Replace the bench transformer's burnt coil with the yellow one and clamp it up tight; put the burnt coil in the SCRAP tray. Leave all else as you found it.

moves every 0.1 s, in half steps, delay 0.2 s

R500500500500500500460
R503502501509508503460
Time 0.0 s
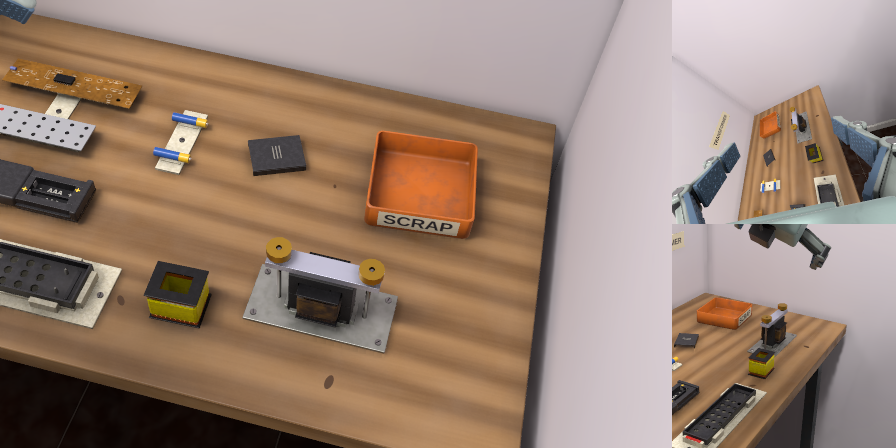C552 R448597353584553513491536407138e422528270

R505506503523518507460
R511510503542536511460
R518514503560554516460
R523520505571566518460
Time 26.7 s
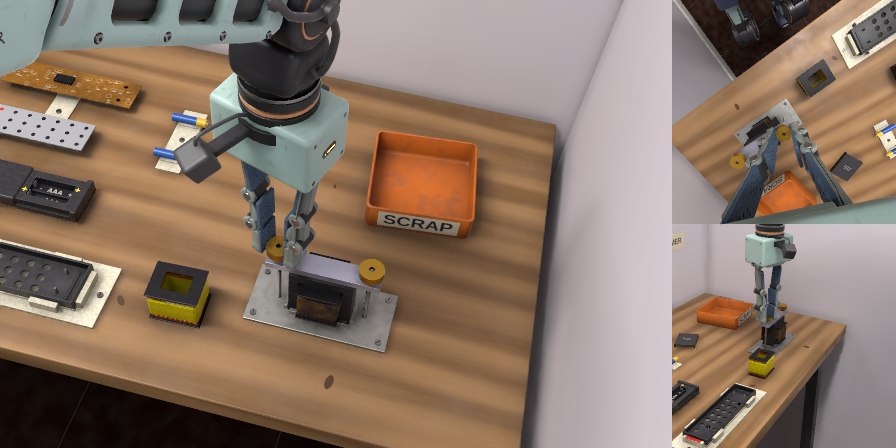C552 R495650368500600500410500543022e453541301

R499500498499390503500
R500500500499388503500
R500500500501388502500
R500500500501388502500
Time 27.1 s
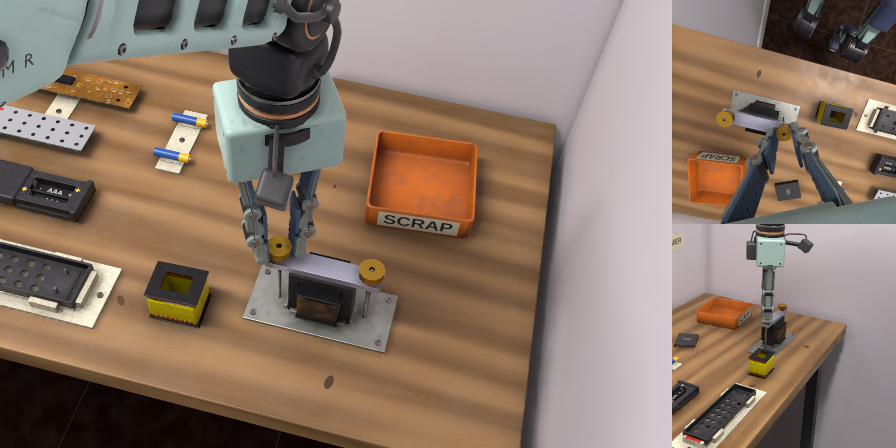C552 R495650368500600500413500451022e458542298

R500500500501388502500
R500500500501388502500e528506484
R500500500500390500500
R500500500501390502500
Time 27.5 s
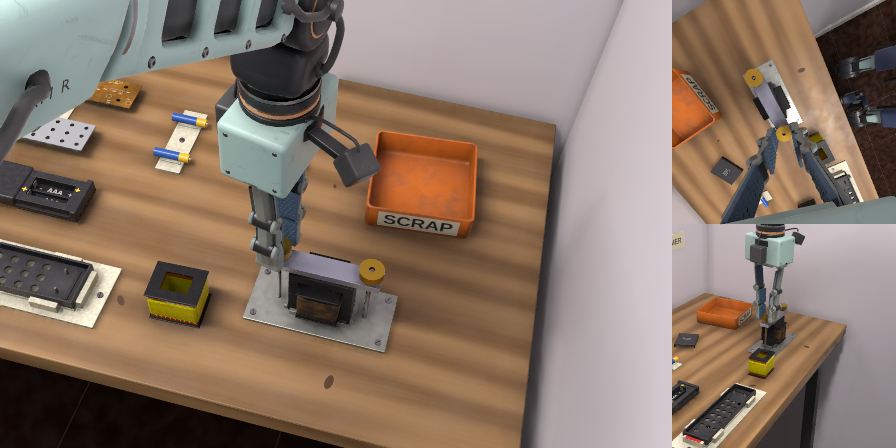C552 R495650368500600500479500402022e464542295

R500500500501414502500
R500500500500460500500
hold
hold
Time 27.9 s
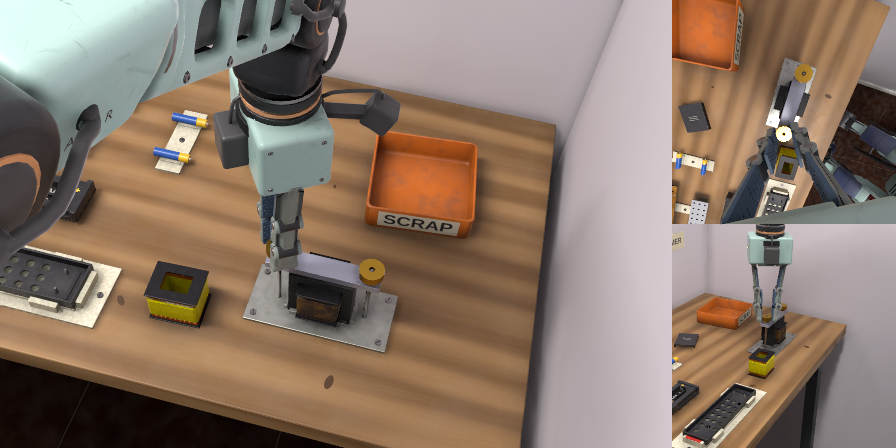C552 R495650368500600500537500407022e467544293

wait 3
R500502500
hold
hold
R500502500500500500510
R500502500500500500508
hold
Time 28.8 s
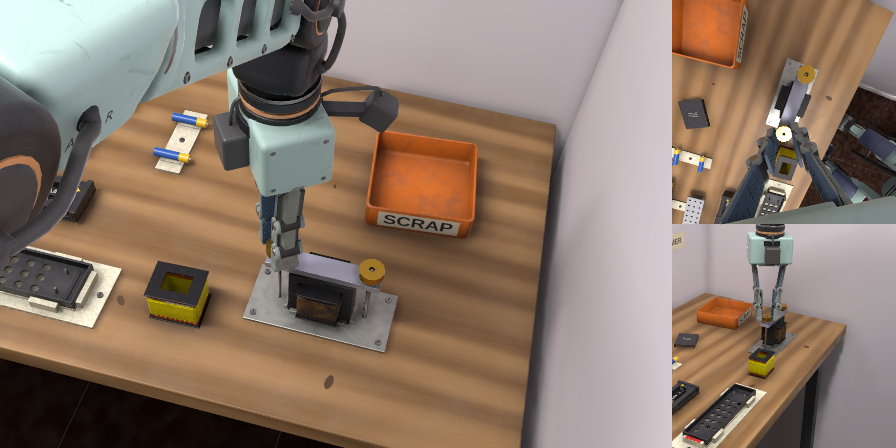C552 R495650368500600500538500407023e467544293

hold
R500500500500524500500
R500500500500570500500
R500500500500602500500
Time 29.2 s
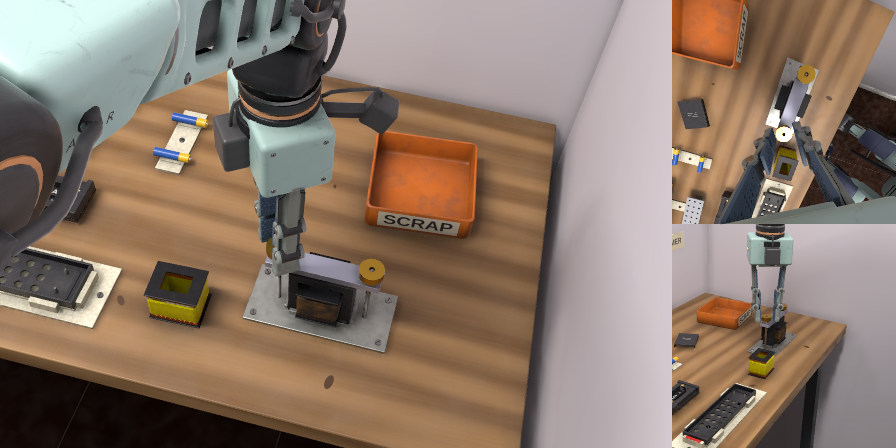C552 R495650367500600500531500405031e467544293

R500500500499610498500
R500500500499612498500
R500500500499610498500
R500500500500610500500
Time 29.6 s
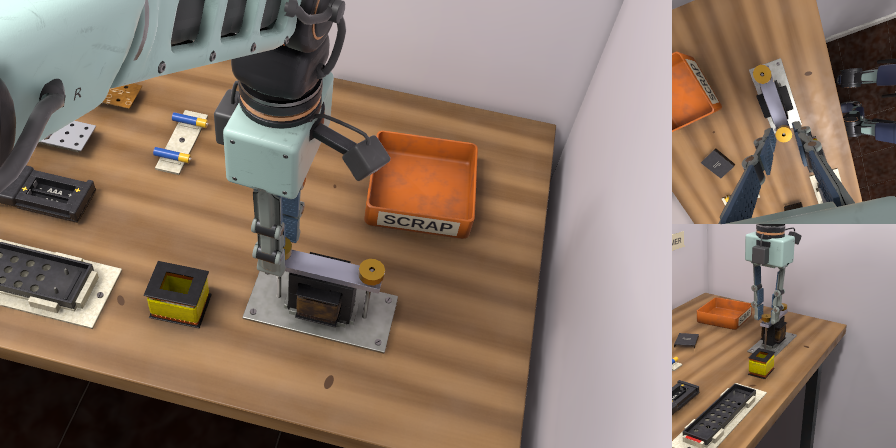C552 R495650368500600500462500407030e463542295

R500500500500610500500
R500500500500610500500
R500500500499610498500
R502500499497612499500
